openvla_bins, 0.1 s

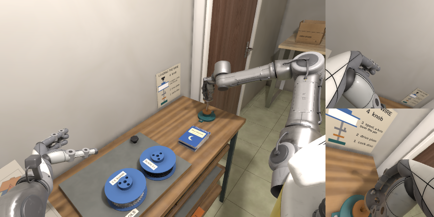R 263 -70 1192, 4 84 54, -20 -52 83, 36, tips 15 26 133, 26 77 135, 7 80 135, -11 46 61. L -232 90 554, 53 -24 81, 84 26 -47, 104, tips 9 10 133, 25 -112 135, 7 -113 135, -11 -113 131. Base. Camera 1599, -4 -84 -54

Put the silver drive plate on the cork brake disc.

128 129 129 128 128 128 52 128 128 128 128 128 128 128 128 128 128 128 128 128 128 128 128 128 128 255 128 128 128 128 128 128 128 128 128 128 128 128 128 128 128
